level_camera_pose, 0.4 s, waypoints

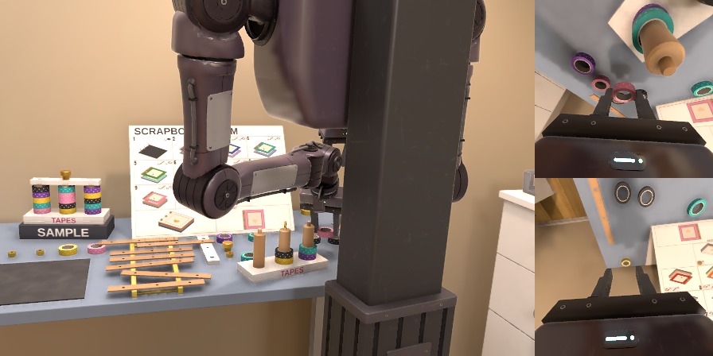R 190 270 1372, -11 91 41, -97 0 -25, 42. L 159 408 1214, 13 91 40, -95 0 31, 40. Base. Camera 472, 1 23 97, 100 -4 0
R547567593489591541403500475042 L540602553513591540405500531040 B500500500

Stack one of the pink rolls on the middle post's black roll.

L532585546513591540405500530037
